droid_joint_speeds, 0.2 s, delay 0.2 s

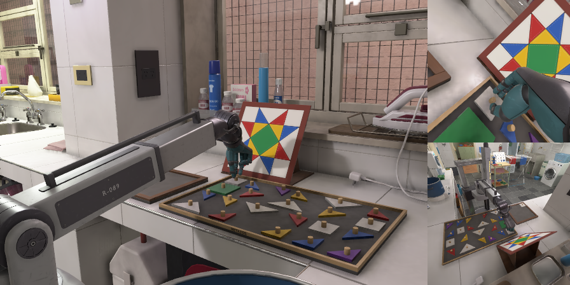R joints 14 100 201 9 -64 -15, 813 -145 910, 0 0 -100, 100 0 0, 22, tips 15 29 122, 24 66 123, 6 66 123, -9 31 78, -18 32 70. Torso joints 496. Base. Camera -388 -659 1307, 87 44 -21, 44 -90 -3

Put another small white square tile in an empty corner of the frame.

[0.00, -0.02, 0.001, 0.00, 0.02, 0.00, 0.92, 0.000, 0.008, 0.000, 0.000, 0.000, 0.000, 0.000, -0.011, 0.000, 0.000, 0.000, 0.000, 0.000, 0.000, 0.000, 0.000, 0.000, 0.000, 0.00]
